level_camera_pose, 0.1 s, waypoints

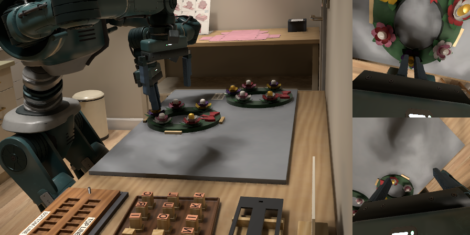R -42 280 1198, 0 100 0, -85 0 -52, 110. L -88 391 1423, 14 99 -4, -24 0 -97, 16. Base. Camera 453, -2 29 96, 100 7 0
R489570550500600500415500448110 L478598606514599496476500403016 B500500500

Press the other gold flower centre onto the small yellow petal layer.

R490570550500600500415500448109 L478596606513599497476500403000 B500499500
